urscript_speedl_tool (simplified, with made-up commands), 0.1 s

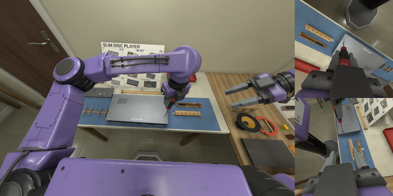R 344 332 227, -70 71 5, 7 0 100, 55. L 104 380 239, 0 100 0, -95 0 -30, 30. Base. Head 2 55. Camera 590, 0 82 57, 100 0 0

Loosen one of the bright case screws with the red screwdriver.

right: speedl(in_tool([0.000, 0.000, 0.000, 0.00, 0.00, 0.00]), a=5)
right: rq_move(106)
left: speedl(in_tool([-0.002, 0.006, 0.000, 0.03, 0.00, 2.23]), a=5)
left: rq_move(255)
set_base([0.000, 0.000, 0.00])
set_head([0.00, 0.00])
